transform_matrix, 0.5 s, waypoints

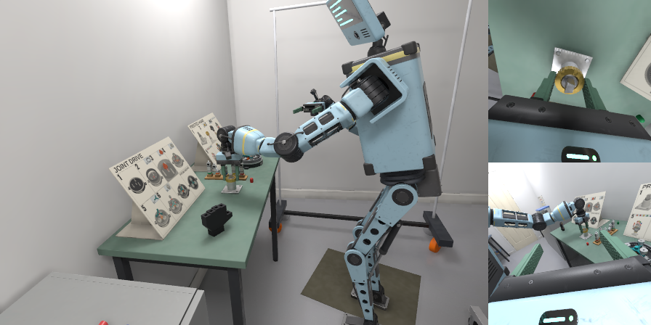R 406 -115 1096, 23 97 -7, 97 -23 -7, 110. L 584 354 863, 0 2 -100, 94 35 0, 51. Base. Camera -137 1327 1354, 52 -79 -33, -85 -53 -7
right matrix: 0.088 0.970 0.227 0.406 0.051 -0.231 0.971 -0.115 0.995 -0.074 -0.070 1.096; gripper: 0.110
left matrix: -0.351 0.936 -0.004 0.584 0.936 0.351 0.015 0.354 0.015 0.002 -1.000 0.863; gripper: 0.051
base: 0.000 0.000 0.000

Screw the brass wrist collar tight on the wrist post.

right matrix: 0.087 0.970 0.227 0.405 0.051 -0.232 0.971 -0.116 0.995 -0.073 -0.070 1.096
left matrix: 0.038 0.999 -0.008 0.583 0.999 -0.038 0.011 0.353 0.011 -0.008 -1.000 0.863; gripper: 0.041
